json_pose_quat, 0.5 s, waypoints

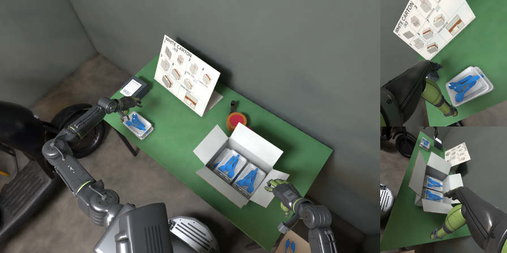R 409 -277 271, 1 1 -100, 50 87 2, 96, tips 15 -15 122, 21 105 125, 4 109 124, -13 109 120, -28 107 100. L 468 548 139, -5 14 -99, -99 14 7, 96, tips 15 20 119, 21 -112 122, 4 -114 121, -13 -115 117, -28 -112 97. Base. Camera 93 -164 1311, 35 30 -89, 54 -84 -7
{"right": {"position": [0.409, -0.277, 0.271], "rotation": [0.002, 0.259, 0.966, 0.008], "gripper": 0.096, "thumb": [0.015, -0.015, 0.122], "index": [0.021, 0.105, 0.125], "middle": [0.004, 0.109, 0.124], "ring": [-0.013, 0.109, 0.120], "little": [-0.028, 0.107, 0.100]}, "left": {"position": [0.468, 0.548, 0.139], "rotation": [0.027, -0.653, 0.753, 0.069], "gripper": 0.096, "thumb": [0.015, 0.020, 0.119], "index": [0.021, -0.112, 0.122], "middle": [0.004, -0.114, 0.121], "ring": [-0.013, -0.115, 0.117], "little": [-0.028, -0.112, 0.097]}, "base": [0.000, 0.000, 0.000]}

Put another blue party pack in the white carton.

{"right": {"position": [0.420, -0.273, 0.267], "rotation": [-0.002, 0.259, 0.966, 0.005], "thumb": [0.015, -0.015, 0.121], "index": [0.021, 0.109, 0.122], "little": [-0.029, 0.107, 0.101]}, "left": {"position": [0.478, 0.551, 0.132], "rotation": [0.023, -0.653, 0.754, 0.070], "index": [0.021, -0.116, 0.119]}, "base": [-0.012, -0.003, -0.005]}
